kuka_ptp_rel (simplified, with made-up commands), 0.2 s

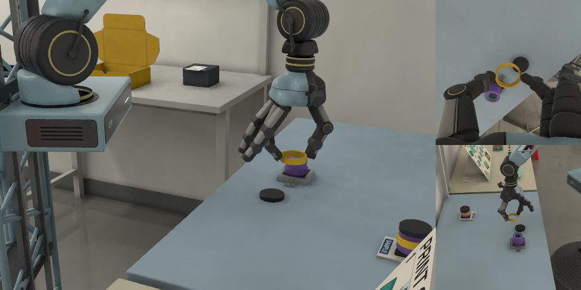R joints -40 33 -50 126 40 39 130, 563 -17 112, -2 -2 -100, -98 -21 2, 53, tips 0 -39 176, 30 112 168, 0 36 178, -30 105 171. Torso joints 484. Camera 402 -1129 507, 0 94 -33, 100 1 1

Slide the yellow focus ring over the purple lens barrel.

PTP_REL {A1 -4.52, A2 1.26, A3 0.23, A4 -1.80, A5 0.38, A6 1.30, A7 5.97}
GRIP(37.6)
